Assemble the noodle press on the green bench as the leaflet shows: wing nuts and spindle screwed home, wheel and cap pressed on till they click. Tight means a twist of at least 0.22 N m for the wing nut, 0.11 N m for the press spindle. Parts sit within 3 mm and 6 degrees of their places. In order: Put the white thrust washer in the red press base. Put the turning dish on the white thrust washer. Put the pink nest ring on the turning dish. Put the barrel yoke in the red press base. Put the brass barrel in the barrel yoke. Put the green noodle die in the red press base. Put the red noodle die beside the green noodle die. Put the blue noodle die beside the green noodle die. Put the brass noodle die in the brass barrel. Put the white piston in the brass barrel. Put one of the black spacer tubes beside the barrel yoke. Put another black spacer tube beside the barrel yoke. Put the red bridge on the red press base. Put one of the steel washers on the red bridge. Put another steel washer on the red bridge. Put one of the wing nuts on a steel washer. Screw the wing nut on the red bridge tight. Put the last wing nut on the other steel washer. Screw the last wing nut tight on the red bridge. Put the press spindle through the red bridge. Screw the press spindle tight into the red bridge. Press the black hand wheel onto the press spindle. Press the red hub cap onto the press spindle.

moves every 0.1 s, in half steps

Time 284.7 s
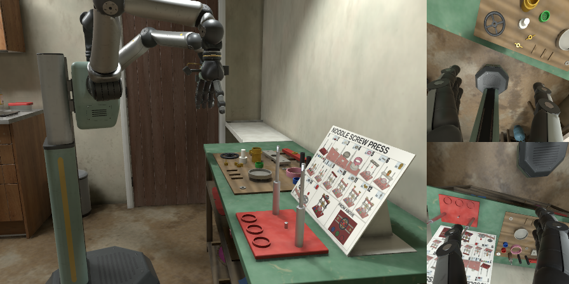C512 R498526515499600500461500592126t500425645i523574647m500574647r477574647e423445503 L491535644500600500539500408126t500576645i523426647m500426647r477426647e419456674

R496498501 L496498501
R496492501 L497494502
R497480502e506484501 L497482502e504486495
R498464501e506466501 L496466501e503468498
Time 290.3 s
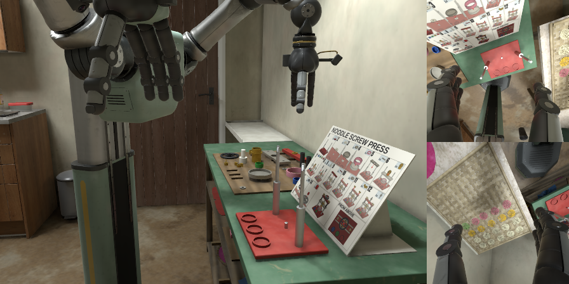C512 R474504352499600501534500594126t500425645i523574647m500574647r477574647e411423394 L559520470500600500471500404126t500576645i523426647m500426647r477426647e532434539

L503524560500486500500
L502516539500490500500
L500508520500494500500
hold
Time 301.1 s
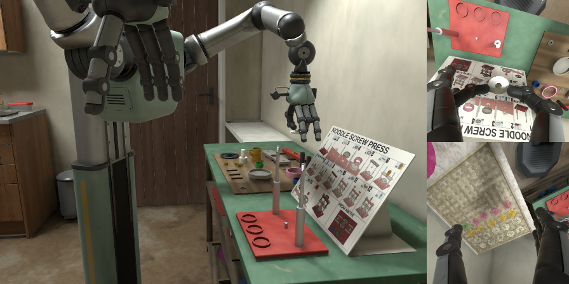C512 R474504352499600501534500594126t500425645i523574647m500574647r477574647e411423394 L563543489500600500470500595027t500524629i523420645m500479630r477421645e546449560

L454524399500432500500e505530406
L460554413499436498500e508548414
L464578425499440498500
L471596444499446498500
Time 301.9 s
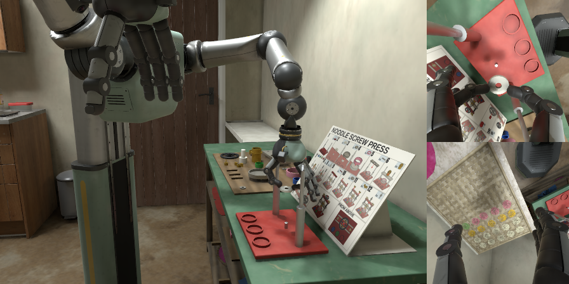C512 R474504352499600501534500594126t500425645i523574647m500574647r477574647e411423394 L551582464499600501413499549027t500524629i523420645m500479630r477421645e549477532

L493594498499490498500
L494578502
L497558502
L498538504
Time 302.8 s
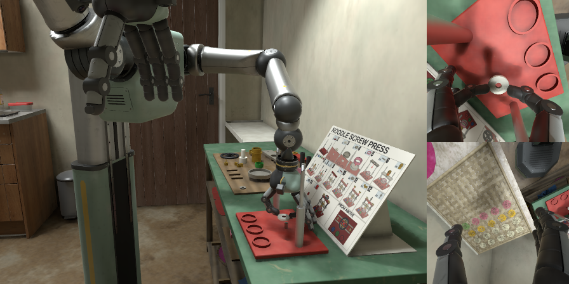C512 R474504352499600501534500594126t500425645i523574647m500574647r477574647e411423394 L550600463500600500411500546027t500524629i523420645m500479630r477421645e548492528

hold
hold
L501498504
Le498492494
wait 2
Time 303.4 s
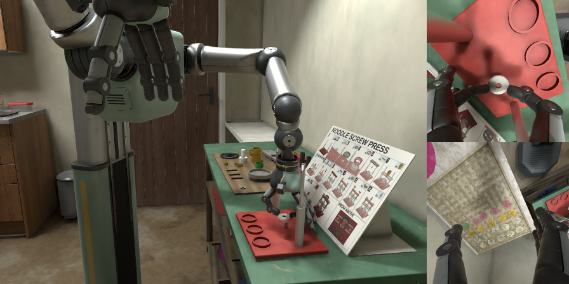C512 R474504352499600501534500594126t500425645i523574647m500574647r477574647e411423394 L550600464500600500411500546027t500524629i523420645m500479630r477421645e548491528

hold
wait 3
L504504502
L511512502
L508516501
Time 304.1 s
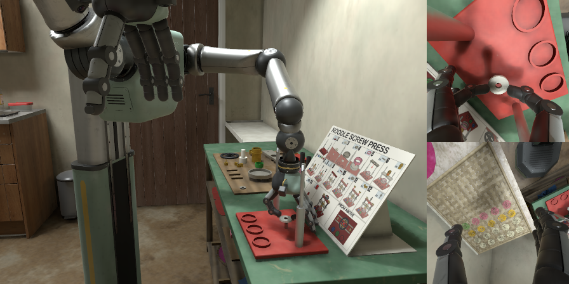C512 R474504352499600501534500594126t500425645i523574647m500574647r477574647e411423394 L552602464500600500411500546027t500524629i523420645m500479630r477421645e548492527

L501514502
L498512504
L500510503
L500506503
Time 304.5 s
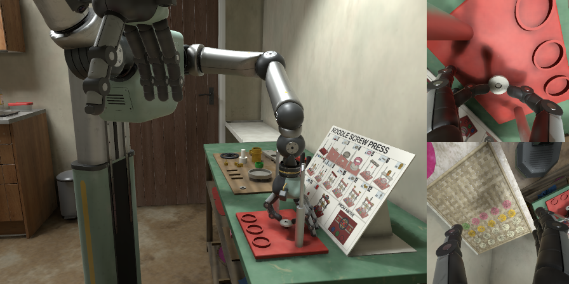C512 R474504352499600501534500594126t500425645i523574647m500574647r477574647e411423394 L552605464500600500411500546027t500524629i523420645m500479630r477421645e547494527

hold
hold
hold
L498506501
L498514501t500497499i500501500m500505498e496520495
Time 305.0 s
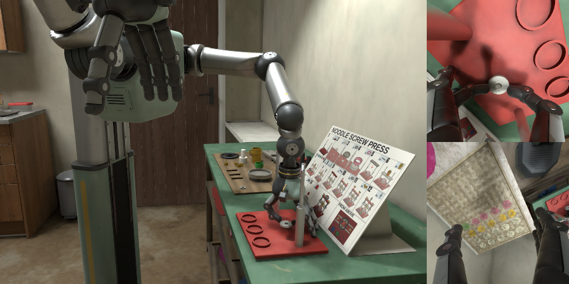C512 R474504352499600501534500594126t500425645i523574647m500574647r477574647e411423394 L552606464500600500411500546027t500524629i523420645m500479630r477421645e547495527

L498512501t500499500m500502500e497522500
L498512504t500501500i500501500m500499500e497516492
Li500501501
Lt500502500m500498500
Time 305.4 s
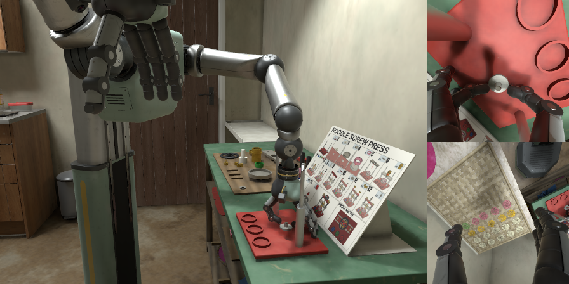C512 R474504352499600501534500594126t500425645i523574647m500574647r477574647e411423394 L552607463502600499411502546028t500524629i523419643m500479630r477421645e547497528

L500508503t500502500m500498500
Lt500504500m500496500
Lt500506500i500495498m500493500r500492496
Lt500505500i500494497r500486492
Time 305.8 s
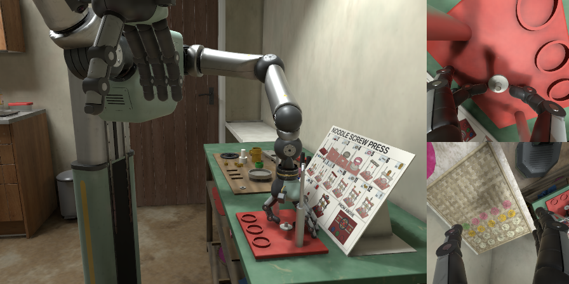C512 R474504352499600501534500594126t500425645i523574647m500574647r477574647e412423394 L552607463502600498411503546038t500529629i523416643m500474630r477417643e547497528

Li500481487r500483489
Li500483488r500486490
L500494503i500486489r500490492
L497470502i500492493r500493494
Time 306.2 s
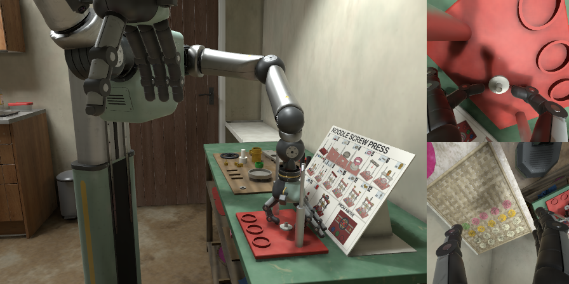C512 R474504352499600501534500594126t500425645i523574647m500574647r477574647e411423394 L552608463501600500411501546042t500531628i523399631m500471631r477402633e547497527

L497444502i500498498
L498420504
L499404506
L496396508e506432518
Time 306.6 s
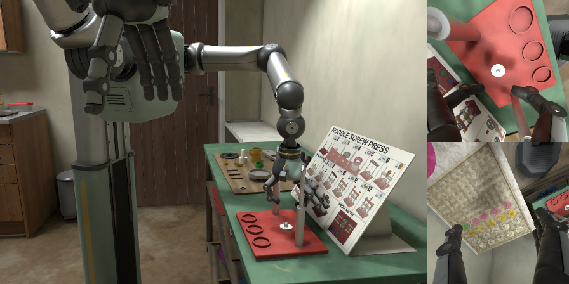C512 R474504352499600501534500594126t500425645i523574647m500574647r477574647e411423394 L552592464500600500411501546043t500531629i523397629m500471631r477398629e549488531

L496400515e503434518
L492416523e505448526
L490432537
L484450555501502502500
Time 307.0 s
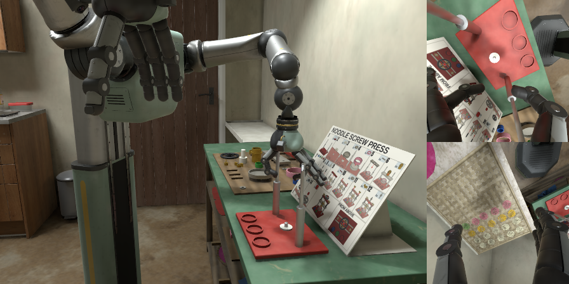C512 R474504352499600501534500594126t500425645i523574647m500574647r477574647e411423394 L550572470501600500412501547043t500531629i523397629m500471631r477398629e550475538

L483460558e508470554
L487472550e502464539
L491484532e497468520
L495492514
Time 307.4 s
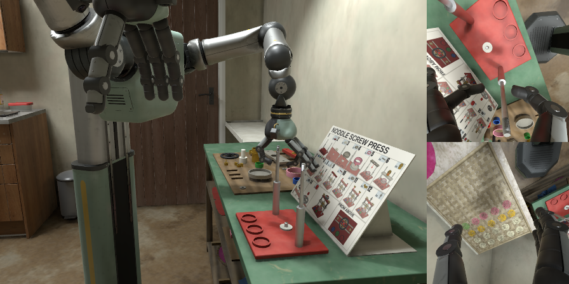C512 R474504352499600501534500594126t500425645i523574647m500574647r477574647e411423394 L548566479500600500412500547043t500531629i523397629m500471631r477398629e551468547

hold
hold
hold
Lt500501502i500501501m500499502r500501501
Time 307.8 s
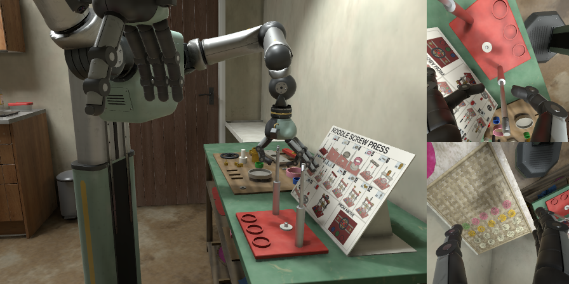C512 R474504352499600501534500594126t500425645i523574647m500574647r477574647e411423394 L548566479500600500412500547043t500531629i523397629m500471631r477398629e551468547

Lt500509510i500507506m500490509r500507505
Lt500525517i500517512m500474516r500516512
Lt500534515i500524515m500463514r500523515
Lt500531508i500522512m500467506r500522512
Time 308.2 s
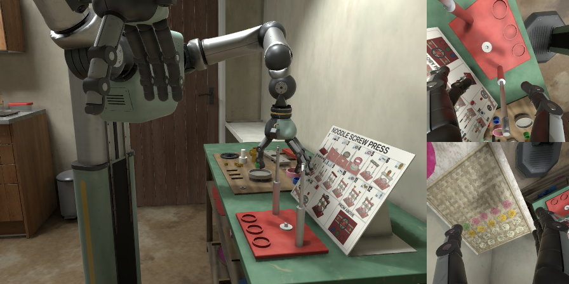C512 R474504352499600501534500594126t500425645i523574647m500574647r477574647e411423394 L548566479500600500412500547089t500552645i523412640m500445646r477411640e551468547

hold
Lt500513498
Lm500498500r500502501
hold
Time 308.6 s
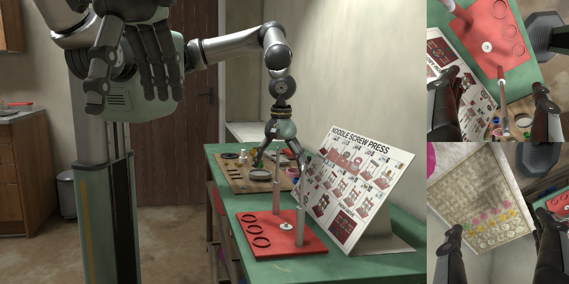C512 R474504352499600501534500594126t500425645i523574647m500574647r477574647e411423394 L548566479500600500412500547126t500574646i523425646m500426646r477426646e551468547

L500500513t500498499i500504500m500504500r500504500
L502502533500502500500t500495500i500506500m500505500r500505500
L507504562i500505500m500505500r500505500
L513506590t500496500i500504500m500504500r500504500
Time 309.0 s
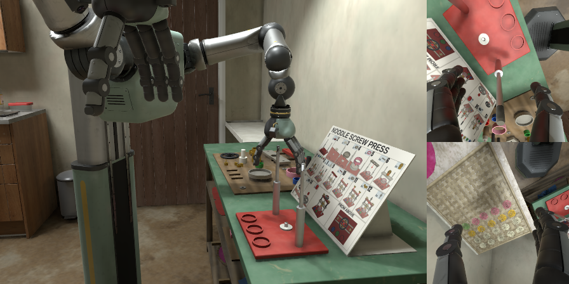C512 R474504352499600501534499594126t500425645i523574647m500574647r477574647e411423394 L549567488500600500412500548121t500570645i523432647m500432647r477432647e552468554

L515510609498502501500t500499500i500501500m500501500r500501500e502502599
L513514618498504501500t500496502i500503501m500502501r500502501e494500605
L511516617t500500499i500501500m500501500r500501500
L507520615500502500500t500499500m500501500r500501500
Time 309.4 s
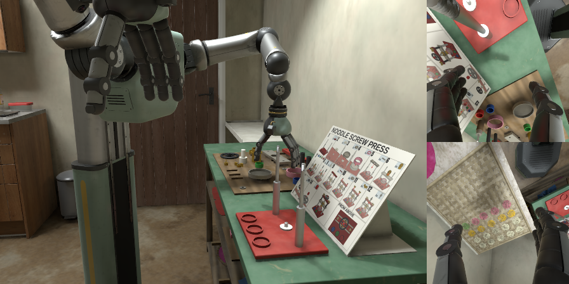C512 R474504352499600501534500594126t500425645i523574647m500574647r477574647e411423394 L552571513500600499413500550117t500568646i523434647m500434647r477434647e551469578

L504526615502504499500t500497500i500502500m500502500r500502500
L501532614t500500499i500499500m500499500r500499500e469516598
L498534614500502500500t500497500i500501500m500501500r500501500
L497536612t500501499i500499499m500499499r500500499
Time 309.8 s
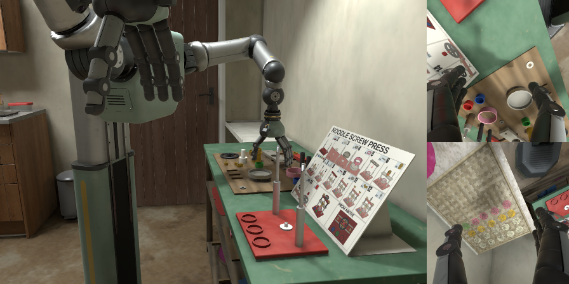C512 R474504352499600501534500594126t500425645i523574647m500574647r477574647e412423394 L553578538500600499414501552114t500566645i523435647m500435647r477434647e544473601

L493542610501502502500
L492544609i500499500
L491542602t500501500r500499500e438542584
L491540594
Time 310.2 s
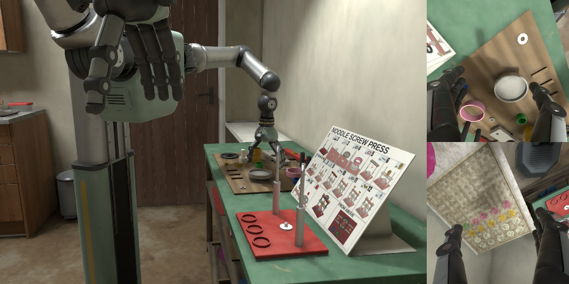C512 R474504352499600501534500594126t500425645i523574647m500574647r477574647e412423394 L552588561500600500415500552117t500568645i523434647m500434646r477434646e531482621

L490534580
L491526562e456526541
L495520546
L497514532
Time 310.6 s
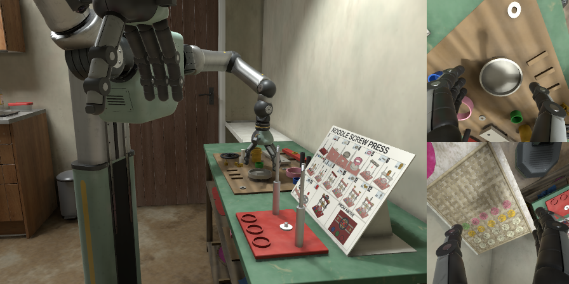C512 R474504352499600501534500594126t500425645i523574647m500574647r477574647e412423394 L551593574500600500415500552117t500568645i523434647m500434646r477434647e520488631

L498506517
L498502507500502500500
hold
hold
hold
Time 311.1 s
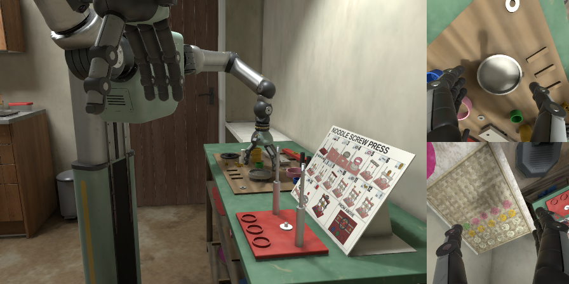C512 R474504352499600501534500594126t500425645i523574647m500574647r477574647e412423394 L551594575500600500415500553117t500568645i523434647m500434646r477434647e519488632

hold
L499498498
L498498497
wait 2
L498500501
hold
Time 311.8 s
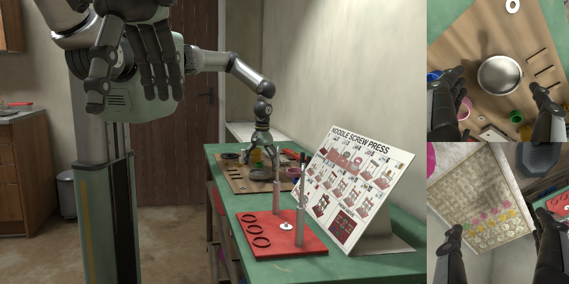C512 R474504352499600501534500594126t500425645i523574647m500574647r477574647e412423394 L550594575500600500415500553117t500568645i523434647m500434646r477434647e519488632

L498506501
L498520504
L498530507
L499532506e500518497
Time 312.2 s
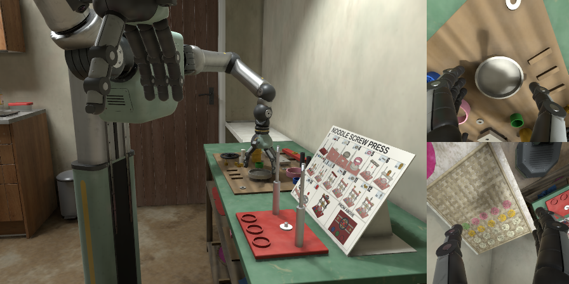C512 R474504352499600501534500594126t500425645i523574647m500574647r477574647e412423394 L550598576500600500415500553117t500568645i523434647m500434646r477434647e520489631

L498530504t500496500i500503500m500504500r500503500e503516498
L495522504t500493500i500506500m500507500r500507500
L500510500t500490500i500509500m500510500r500510500
Lt500490500i500510500m500511500r500511500
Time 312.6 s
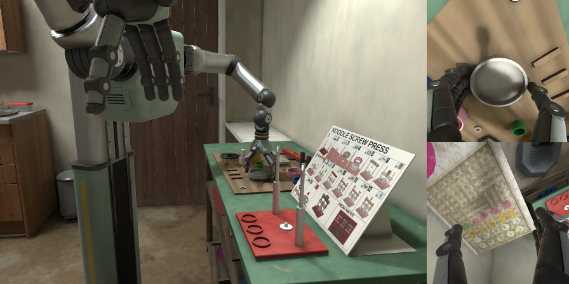C512 R474504352499600501534500594126t500425645i523574647m500574647r477574647e412423394 L550603576500600500415500553104t500562645i523440647m500440646r477440647e520492631

Li500504500m500506500r500505500
Lt500506500i500505500m500506500r500505500
Li500505500m500501500r500504500
hold
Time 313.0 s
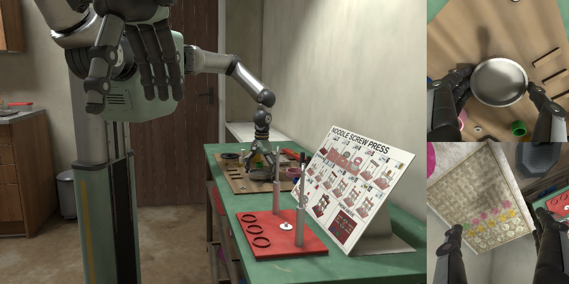C512 R474504352499600501534500594126t500425645i523574647m500574647r477574647e412423394 L550603576500600500415500553098t500561645i523446647m500446646r477447647e520492631

Lt500495500i500499500m500502501r500501500
Lt500487500i500502500m500507500r500504500
Lt500482501i500505501m500510501r500507501
Lt500484500i500507500m500510500r500507500
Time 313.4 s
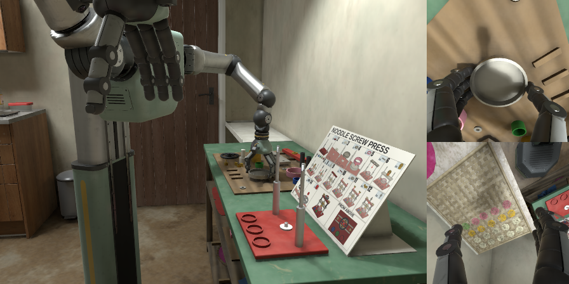C512 R474504352499600501534500594126t500425645i523574647m500574647r477574647e412423394 L550603576500600500415500553094t500558645i523450647m500446646r477450647e520492631

Lt500485500i500507500m500513500r500508500
Li500506500
Li500505500
Lt500485501r500507500
Lt500486501i500504500r500506500
Lt500487501i500503500m500511501
L497496500t500488501r500505500
L498478497t500489501i500502500m500510501
L502456489r500504500
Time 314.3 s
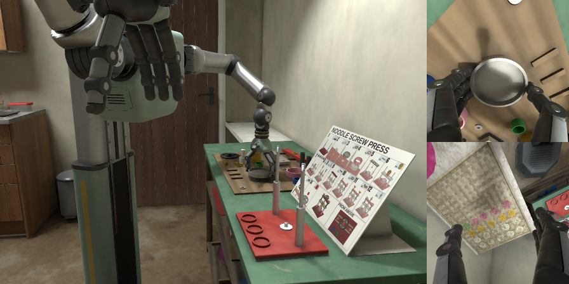C512 R474504352499600501534500594126t500425645i523574647m500574647r477574647e412423394 L550602576500600500415500553094t500558645i523451647m500447647r477451647e520491631

L508438461
L514428429r500505500
L520432407e565474444
Re503500498 L520440397500502500500e575470426
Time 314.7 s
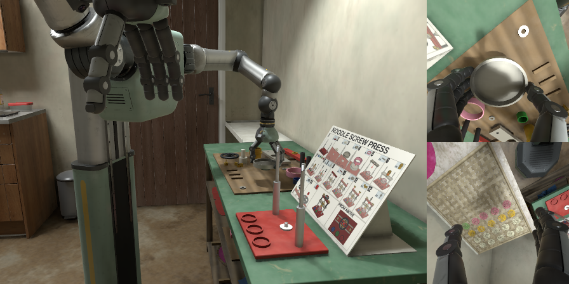C512 R474504352499600500534500594126t500425645i523574647m500574647r477574647e412423394 L554586559500600500415500553094t500558645i523451647m500446647r477451647e528487624

L524446392e574472415
L524454392e569474408
L524460389e565462396
L527466390e555456391
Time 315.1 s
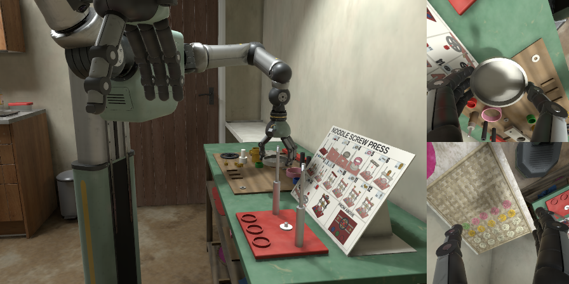C512 R474504352499600501534500594126t500425645i523574647m500574647r477574647e411423394 L560577535500600500416500554094t500558645i523451647m500446647r477451647e543480604

L529472386
L529478386
L531486384499502498500e531488382
L529492386e521476374
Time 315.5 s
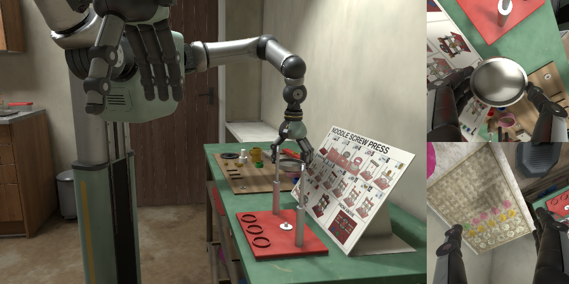C512 R474504352499600501534500594126t500425645i523574647m500574647r477574647e411423394 L565574512500600500416500554094t500558645i523451647m500446647r477451647e552475579

L529498386e512484376
L526504385e505504376
L519512386
L511516389
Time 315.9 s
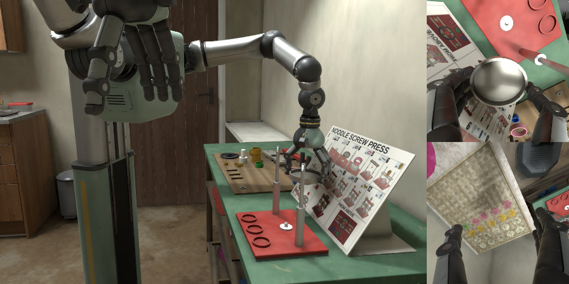C512 R474504352499600501534500594126t500425645i523574647m500574647r477574647e411423394 L571576483500600500416500554094t500558645i523451647m500446647r477451647e553475552

L485526404
L457532422
L436540451e488526451
L425544474
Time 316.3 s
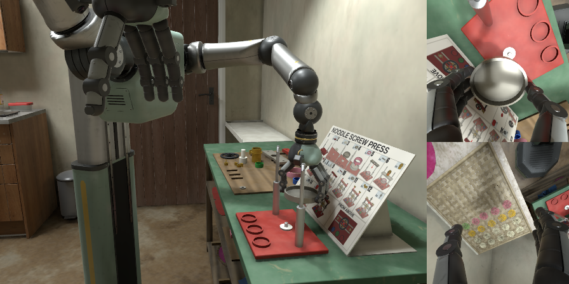C512 R474504352499600501534500594126t500425645i523574647m500574647r477574647e411423394 L561584467500600500416500554094t500558645i523451647m500446647r477451647e550481535

L437542482
L454538482e495536476
L471528484e494532479
L484516489
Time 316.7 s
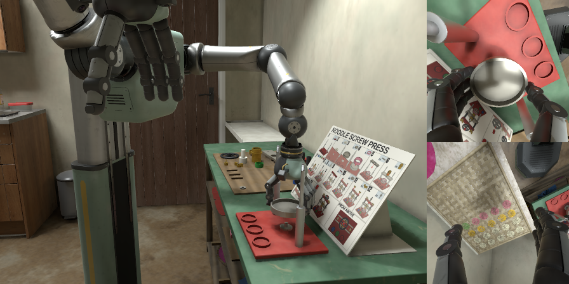C512 R474504352499600501534500594126t500425645i523574647m500574647r477574647e411423394 L552592463500600500416500554094t500558645i523451647m500446647r477451647e549488531

L492506493
hold
hold
hold
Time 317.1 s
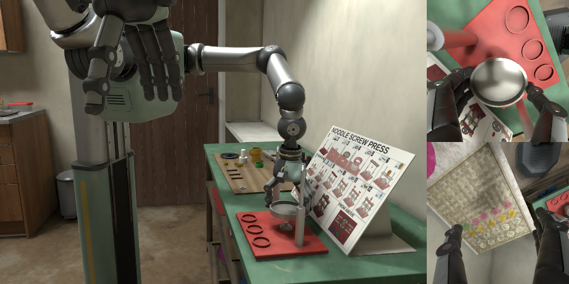C512 R474504352499600501534500594126t500425645i523574647m500574647r477574647e411423394 L552592463500600500416500554094t500558645i523451647m500446647r477451647e549489530

hold
hold
L498496504
L499496506
hold
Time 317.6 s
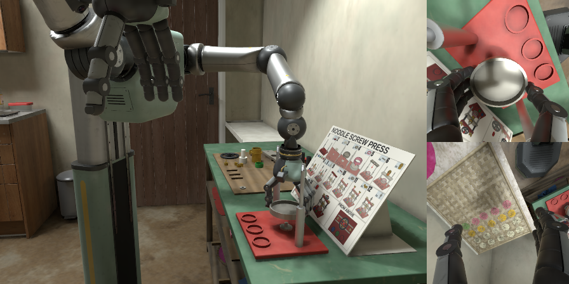C512 R474504352499600501534500594126t500425645i523574647m500574647r477574647e411423394 L552592463500600500416500554094t500558645i523451647m500446647r477451647e549489530

hold
hold
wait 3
L497510502
L497520502498500501500
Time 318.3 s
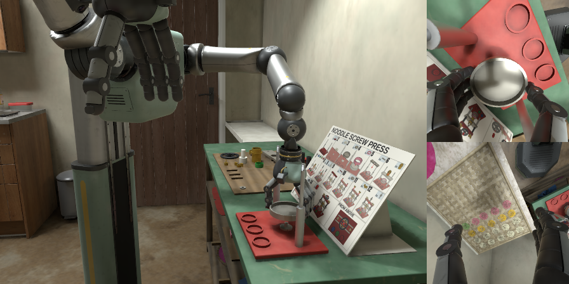C512 R474504352499600501534500594126t500425645i523574647m500574647r477574647e411423394 L552593463500600499416500554094t500558645i523451647m500446647r477451647e549490530

L497522502
L500516503
L500512503
L500510503
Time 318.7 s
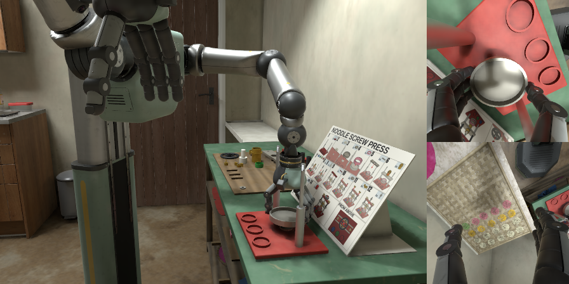C512 R474504352499600501534500594126t500425645i523574647m500574647r477574647e411423394 L552598463499600499416500554094t500558645i523451647m500446647r477451647e548493530

hold
L497500502
hold
hold
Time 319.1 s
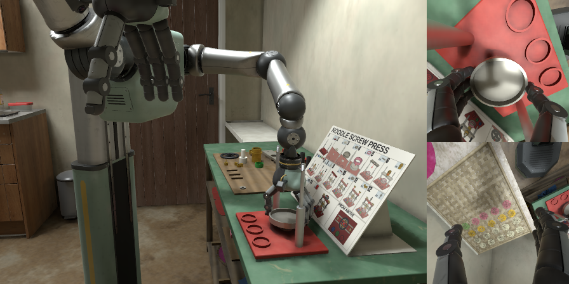C512 R474504352499600501534500594126t500425645i523574647m500574647r477574647e411423394 L552599463499600499416500554094t500558645i523451647m500446647r477451647e548493530

L500504503t500491501m500508500r500504500
L500510503t500497500i500501500m500503500r500501500
Lt500501500i500499500m500499500r500499500
L500500503
Lt500501500i500499500m500499500r500499500
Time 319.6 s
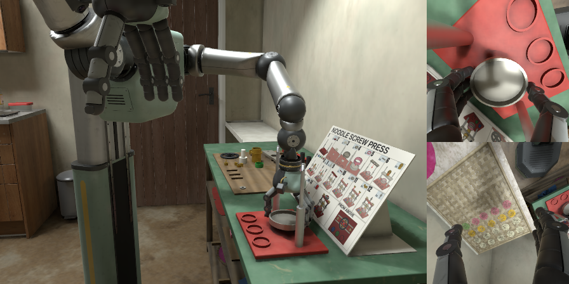C512 R474504352499600501534500594126t500425645i523574647m500574647r477574647e411423394 L552600463499600499416500554098t500560644i523450647m500445646r477450647e548494529

Li500498500m500499500r500499500
Lt500503500i500496500m500497500r500497500
Lt500505500i500492500m500494500r500491500
Lt500507500i500489500m500491500r500488500
Lt500505500i500490500r500490500
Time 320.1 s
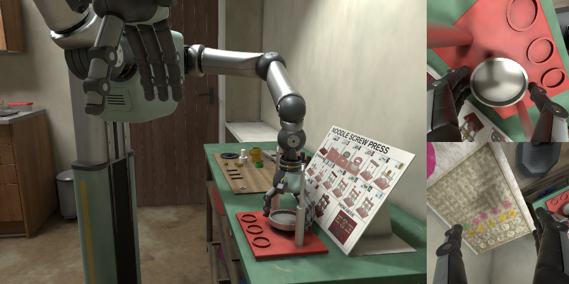C512 R474504352499600501534500594126t500425645i523574647m500574647r477574647e411423394 L552601463499600499416500554111t500566644i523440647m500438647r477440647e548495529

Lt500502501m500496500r500494500
Lm500499500
hold
Lt500499500
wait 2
L498476501t500498500i500501500m500502500r500502500
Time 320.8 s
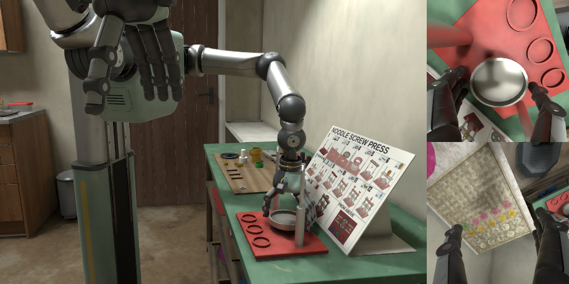C512 R474504352499600501534500594126t500425645i523574647m500574647r477574647e411423394 L552600463499600499416500554112t500565645i523436647m500435647r477436647e548495529

L498448501t500496500i500504500m500505500r500504500
L499418506500502500500i500501500m500502500r500501500e507446510
L498398511t500501500m500501500r500501500e508432517
Re507500500 L498388521502508499500t500499500i500501500m500501500r500501500e505428526
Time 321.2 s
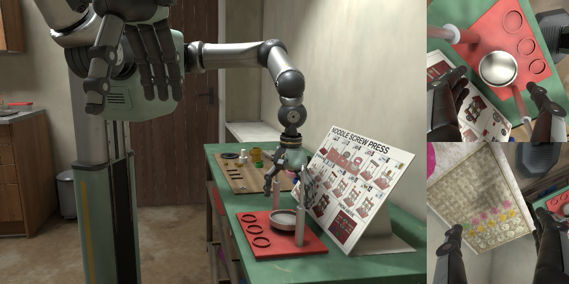C512 R474504352499600501534500594126t500425645i523574647m500574647r477574647e411422394 L552581464500600499417500555107t500563645i523438647m500438647r477438647e550484533

L498390537502514499500t500497501i500502500m500503500r500503500e501412534
L498406564503520500500t500500499i500500499m500501500r500501500e502416556
L500426587501524502500t500499500i500499500m500501500e506434581
L502460606501530502500t500495501i500502501m500503501r500503501
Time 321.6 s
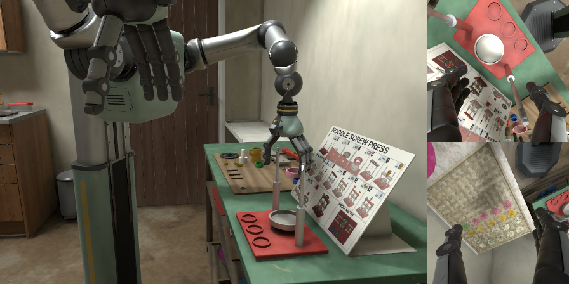C512 R474504352499600501534500594126t500425645i523574647m500574647r477574647e411423395 L552563479501600499427501569104t500562645i523438647m500440647r477440647e551467546

L506488618501534502500t500500499i500501500m500500501r500500499
L512506619501538502500t500501500m500499500r500499500
L517516615501540502500e496498601
L521522614501542502500t500501500r500499500e491502597
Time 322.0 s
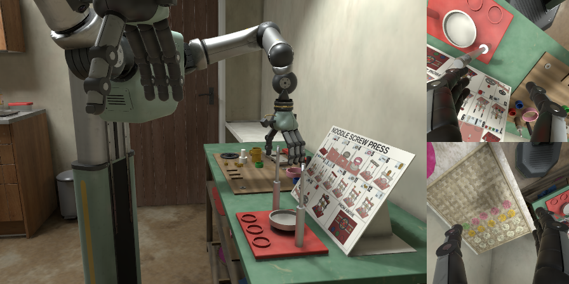C512 R474504352499600501534500594126t500425645i523574647m500574647r477574647e411423395 L555565505500600500451500587104t500562645i523440647m500440647r477439647e551465570

L525524614501542502500e486510598
L530526610500542500500e481514592
L535530609500544500500e478522587
L539532608500544500500
